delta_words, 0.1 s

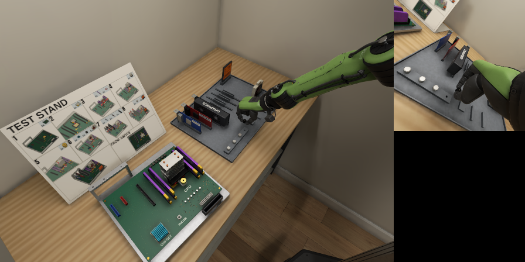R 187 677 597, 2 100 7, -78 -3 62, 2, tips 15 35 123, 16 60 125, 6 45 64, -10 43 56. Base. Camera 730, 0 78 63, 100 0 0

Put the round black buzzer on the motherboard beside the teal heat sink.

R left 12 up 23 away 32 tipaway 9 tipright 3 close 2t501507498i501495498m500500500r500500500 B500500500
